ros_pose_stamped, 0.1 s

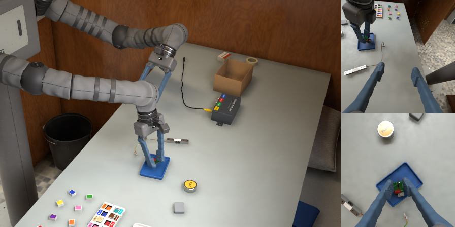R 748 -42 33, 23 -6 -97, -26 -97 0, 23. L 589 157 134, -8 -71 -70, -99 10 0, 70. Camera 1343 -1117 1113, -37 72 -58, 88 48 4
right_pose: {position: {x: 0.7482, y: -0.0419, z: 0.0335}, orientation: {x: 0.984, y: -0.131, z: 0.121, w: 0.014}}
right_gripper: {position: 0.0232}
left_pose: {position: {x: 0.5894, y: 0.1575, z: 0.1340}, orientation: {x: 0.616, y: -0.684, z: 0.261, w: 0.290}}
left_gripper: {position: 0.0705}

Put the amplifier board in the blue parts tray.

right_pose: {position: {x: 0.7482, y: -0.0419, z: 0.0261}, orientation: {x: 0.984, y: -0.131, z: 0.122, w: 0.014}}
right_gripper: {position: 0.0137}
left_pose: {position: {x: 0.5896, y: 0.1573, z: 0.1340}, orientation: {x: 0.616, y: -0.684, z: 0.261, w: 0.290}}
